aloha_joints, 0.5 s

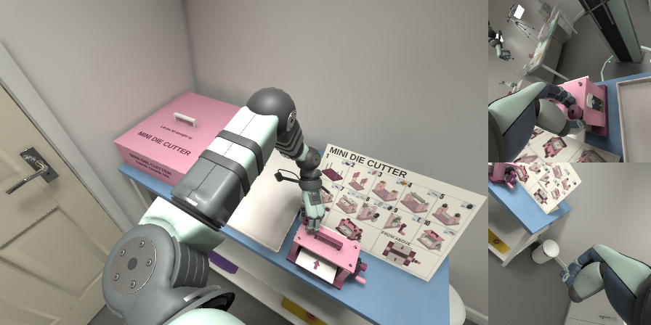R joints 148 23 -52 120 -48 -7 -61, 392 -411 243, -1 0 -100, 94 35 -1, 0, tips 18 37 68, 15 38 104, 5 37 62, -9 34 56. L joints 111 21 -6 80 -40 -50 -108, 467 245 123, 2 -1 -100, 39 92 0, 34, tips 13 -16 105, 20 -63 105, 5 -62 105, -8 -34 55. Torso joints 839. Base. Head 54 46. Camera 102 66 753, 40 57 -72, 81 -58 0
[1.943, 0.360, -0.101, 1.390, -0.692, -0.867, -1.883, 0.42, 0.013, -0.016, 0.105, 0.020, -0.063, 0.105, 0.005, -0.062, 0.105, -0.008, -0.034, 0.055, 2.580, 0.402, -0.908, 2.088, -0.839, -0.119, -1.061, 0.00, 0.018, 0.037, 0.068, 0.015, 0.038, 0.104, 0.005, 0.037, 0.062, -0.009, 0.034, 0.056, 0.839, 0.000, 0.000, 0.000, 0.948, 0.799]

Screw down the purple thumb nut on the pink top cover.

[2.136, 0.527, -0.093, 1.865, -0.462, -0.091, -1.399, 0.43, 0.012, -0.016, 0.105, 0.020, -0.063, 0.105, 0.005, -0.062, 0.105, -0.008, -0.034, 0.055, 2.579, 0.402, -0.907, 2.086, -0.838, -0.119, -1.059, 0.00, 0.019, 0.037, 0.067, 0.014, 0.039, 0.104, 0.005, 0.037, 0.062, -0.009, 0.034, 0.056, 0.839, 0.000, 0.000, 0.000, 0.947, 0.799]
